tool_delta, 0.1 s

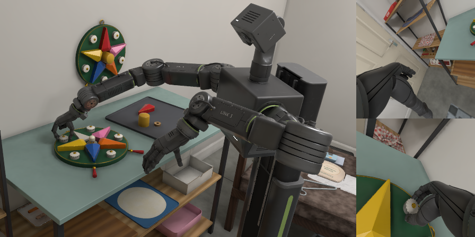R -392 796 1353, 0 100 0, -99 0 -12, 34, tips 13 15 105, 20 63 106, 4 61 106, -9 36 47, -18 35 43. L 18 573 869, 0 100 0, 95 0 30, 81, tips 13 10 103, 18 -89 104, 3 -90 105, -11 -90 102, -24 -88 86. Base. Camera 831, 5 44 90, 99 -10 0

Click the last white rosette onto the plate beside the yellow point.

R500500496500500500506t500495499i500504499m501506500r500499501l500500501 L500500500500500500500 B500500500
